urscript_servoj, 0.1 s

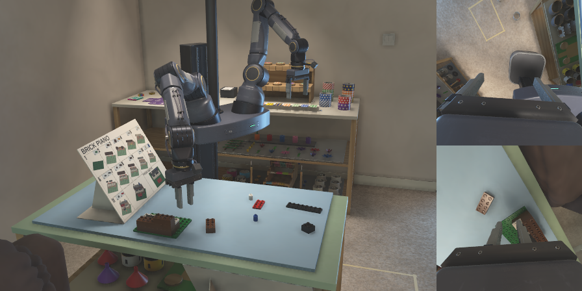R joints 44 59 12 48 -29 63 -27, 514 -584 119, 0 0 -100, -2 -100 0, 31. L joints 25 -9 20 132 -20 56 7, 272 264 317, 0 0 -100, 0 -100 0, 110. Torso joints 582. Base. Camera 1549 -1301 719, -73 61 -31, 65 76 -3
servoj([0.7712, 1.0328, 0.2024, 0.8385, -0.5034, 1.0964, -0.4686]) # right
rq_move(184) # right
servoj([0.4356, -0.1541, 0.3576, 2.3048, -0.3565, 0.9827, 0.1179]) # left
rq_move(0) # left
set_torso([0.582])
set_base([0.000, 0.000, 0.0000])

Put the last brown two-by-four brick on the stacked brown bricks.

servoj([0.6889, 1.0524, 0.1340, 0.8810, -0.4645, 1.0446, -0.1103]) # right
servoj([0.4362, -0.1539, 0.3571, 2.3059, -0.3566, 0.9815, 0.1177]) # left
set_base([0.000, 0.000, -0.0002])
